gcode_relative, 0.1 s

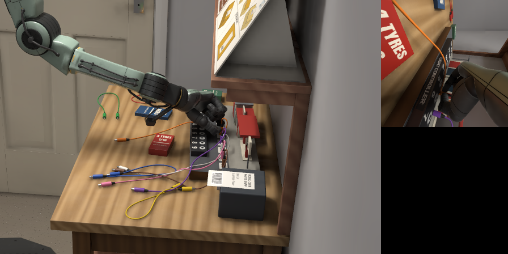R 722 -74 50, 74 -33 -59, 41 91 0, 0, tips 21 42 129, 25 65 133, 9 54 76, -14 52 68. Camera 402 -1720 866, 12 89 -44, 99 -11 5

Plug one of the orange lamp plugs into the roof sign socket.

G91 G1 X-0.4 Y0.0 Z-2.3
